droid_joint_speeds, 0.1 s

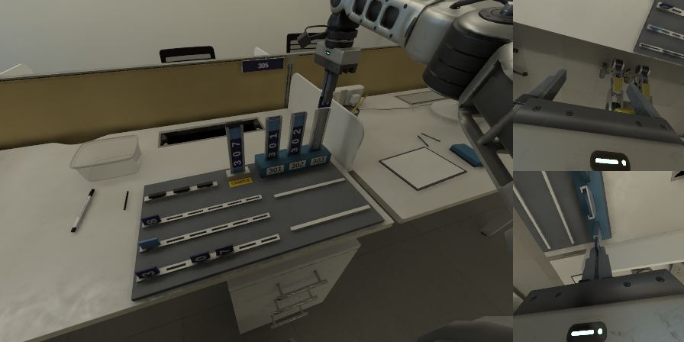R joints 104 33 -100 36 98 -99 -88, 588 -377 235, 0 0 -100, 100 0 0, 3. L joints 143 79 -106 125 120 -113 50, 280 320 303, 0 0 -100, 0 -100 0, 110. Torso joints 321. Base. Head -18 42. Camera 120 -26 461, 71 -23 -67, -31 -95 0

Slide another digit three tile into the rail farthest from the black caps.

[-0.03, 0.01, 0.01, 0.02, -0.01, 0.03, 0.01, 1.00, 0.00, 0.00, 0.00, 0.00, 0.00, 0.00, 0.00, 0.00, 0.000, 0.000, 0.000, 0.00, 0.00, 0.00]
